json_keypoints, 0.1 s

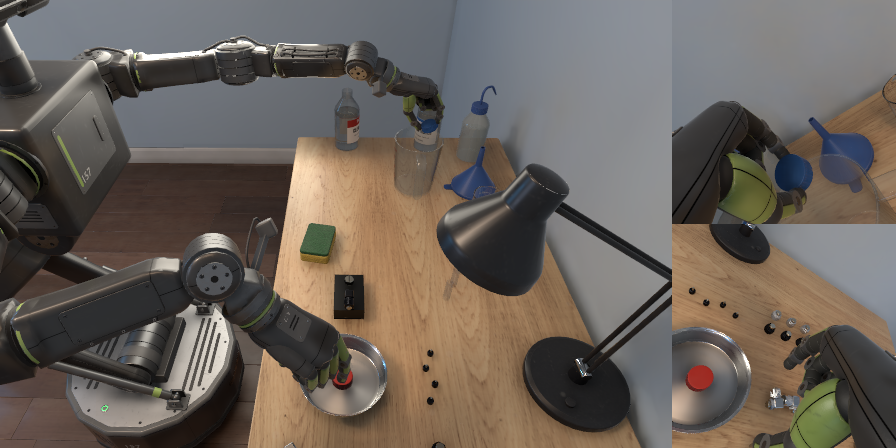R 568 -419 161, 0 0 -100, 96 -27 0, 47, tips 15 4 124, 15 89 125, 6 44 74, -10 40 66, -22 39 60. L 807 210 189, 33 3 -94, -94 -8 -33, 17, tips 15 -24 124, 15 -69 125, 6 -45 63, -10 -42 56, -22 -41 51. Camera 614 -733 728, -2 73 -68, 100 2 -1
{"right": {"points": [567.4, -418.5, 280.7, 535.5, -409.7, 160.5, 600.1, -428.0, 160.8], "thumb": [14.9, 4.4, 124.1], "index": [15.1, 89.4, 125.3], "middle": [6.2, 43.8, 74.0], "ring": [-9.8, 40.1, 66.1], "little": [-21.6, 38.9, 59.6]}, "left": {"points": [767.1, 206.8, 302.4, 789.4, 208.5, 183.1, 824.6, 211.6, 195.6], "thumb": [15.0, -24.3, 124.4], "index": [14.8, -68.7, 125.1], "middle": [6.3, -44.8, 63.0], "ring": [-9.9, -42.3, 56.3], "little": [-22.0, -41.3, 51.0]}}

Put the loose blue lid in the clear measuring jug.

{"right": {"points": [567.5, -418.6, 280.6, 535.5, -409.8, 160.4, 600.2, -428.0, 160.7], "thumb": [15.0, 4.1, 124.0], "index": [15.1, 89.6, 125.3], "ring": [-9.9, 40.2, 65.4], "little": [-21.4, 38.9, 59.7]}, "left": {"points": [767.6, 206.7, 296.6, 796.6, 208.7, 179.6, 817.2, 210.5, 186.9], "thumb": [16.1, -38.8, 121.2], "index": [17.3, -55.1, 122.3], "middle": [6.4, -44.8, 63.0], "ring": [-10.0, -42.4, 56.2], "little": [-21.4, -40.6, 51.6]}}
